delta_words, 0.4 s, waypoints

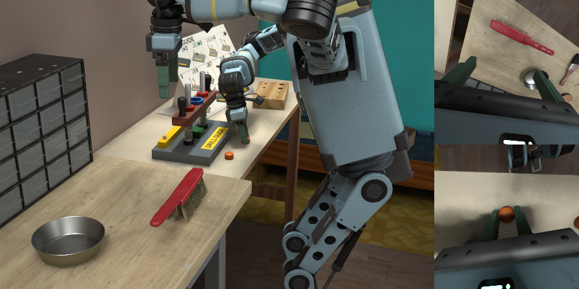R 101 769 1819, 25 97 -3, -11 0 -99, 29. L -107 381 1212, 0 100 0, -10 0 -100, 110. Base. Camera 786, 0 40 92, 100 0 0

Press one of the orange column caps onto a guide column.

R up 20 close 29 L right 0 tipaway 0 B500500500
